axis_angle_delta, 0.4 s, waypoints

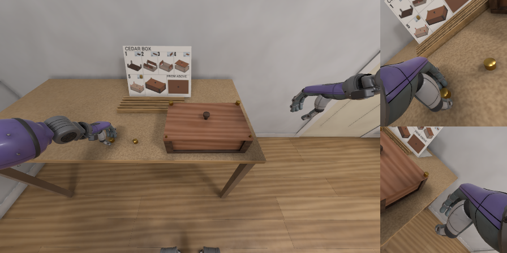R 506 -402 206, 0 0 -100, 96 26 0, 29, tips 15 25 124, 21 69 126, 4 68 125, -12 69 122. L 520 382 18, 0 0 -100, -100 8 0, 30, tips 15 -23 124, 21 -69 125, 4 -68 125, -12 -68 122. Base. Head 0 49. Camera 161 0 521, 66 0 -75, 0 -100 0

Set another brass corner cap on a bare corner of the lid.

right thumb: 0.1 0.0 0.0; index: 0.0 0.0 0.0; middle: 0.0 0.0 0.0; ring: 0.0 0.0 0.0
left position: 0.0 0.0 0.0; gripper: 1.8; thumb: 0.0 -0.6 0.0; index: 0.0 0.7 0.0; middle: 0.0 0.8 0.0; ring: 0.0 0.8 0.0
head: 0.1 0.0
